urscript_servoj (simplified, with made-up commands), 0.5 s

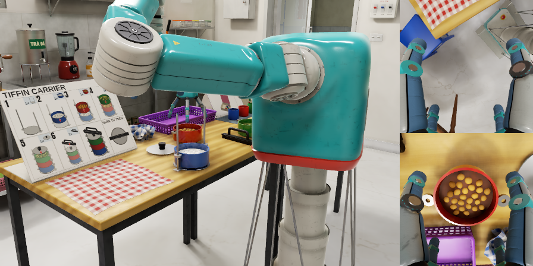R joints 71 56 -68 83 86 -85 16, 531 -304 106, 0 -1 -100, 91 42 -1, 126, tips 0 -73 123, 72 0 124, 0 73 123, -73 0 123. L joints 73 75 -34 125 -67 112 -18, 335 287 324, 0 -1 -100, 1 -100 1, 126, tips 0 73 123, 73 0 123, 0 -73 123, -73 0 123. Torso joints 427. Base. Camera -107 1008 469, 39 -88 -29, -91 -41 0
right: servoj([1.2343, 0.9763, -1.1887, 1.4446, 1.4948, -1.4865, 0.2714])
right: rq_move(0)
right: set_thumb([0.000, -0.073, 0.123])
right: set_index([0.072, 0.000, 0.124])
right: set_middle([0.000, 0.073, 0.123])
right: set_ring([-0.073, 0.000, 0.123])
left: servoj([1.2743, 1.3047, -0.5901, 2.1812, -1.1639, 1.9465, -0.3068])
left: rq_move(0)
left: set_thumb([0.000, 0.073, 0.123])
left: set_index([0.073, 0.000, 0.123])
left: set_middle([0.000, -0.073, 0.123])
left: set_ring([-0.073, 0.000, 0.123])
set_torso([0.427])
set_base([0.000, 0.000, 0.0000])

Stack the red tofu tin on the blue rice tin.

right: servoj([1.1614, 0.9172, -1.2449, 1.3720, 1.4416, -1.3741, 0.2535])
right: set_thumb([0.000, -0.074, 0.123])
left: servoj([1.2718, 1.3046, -0.5910, 2.1824, -1.1661, 1.9448, -0.3073])
set_torso([0.428])
set_base([0.000, 0.000, -0.0005])
